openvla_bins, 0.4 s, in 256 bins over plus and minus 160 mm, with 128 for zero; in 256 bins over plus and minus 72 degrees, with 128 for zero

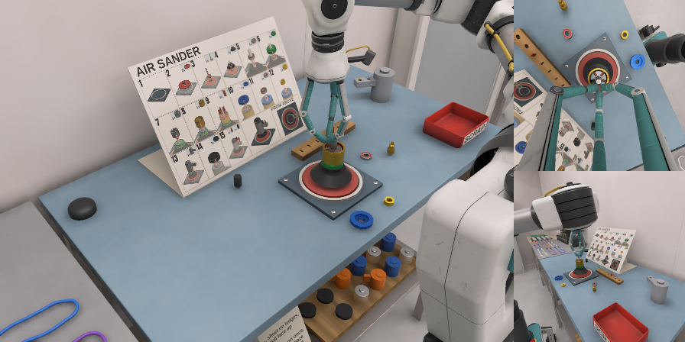R 150 -71 1010, 9 79 60, -38 59 -72, 1, tips 0 -8 199, 6 3 199, -5 2 199. Base. Camera 705, -1 -78 -62

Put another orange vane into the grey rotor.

126 131 130 128 128 128 0 128 128 128 128 127 128 128 128 128 128 128 128
